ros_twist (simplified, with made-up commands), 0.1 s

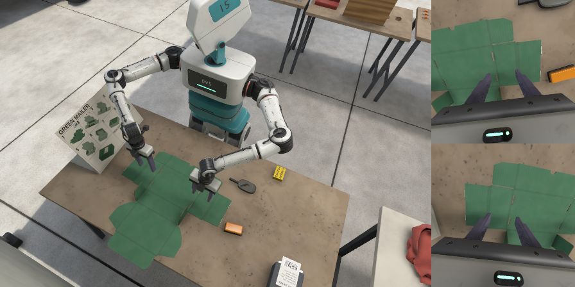R 502 -137 85, 1 10 -99, 1 99 10, 70. L 504 179 84, 2 -9 -100, 0 100 -9, 70. Base. Camera 981 451 1220, -55 -25 -80, -47 88 4

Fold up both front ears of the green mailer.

right_twist: {linear: {x: -0.250, y: -0.041, z: -0.093}, angular: {x: -0.12, y: 0.00, z: -0.01}}
right_gripper: {position: 0.070}
left_twist: {linear: {x: -0.249, y: 0.047, z: -0.098}, angular: {x: 0.05, y: 0.03, z: -0.03}}
left_gripper: {position: 0.070}
cmd_vel: {linear: {x: 0.000, y: 0.000}, angular: {z: 0.00}}
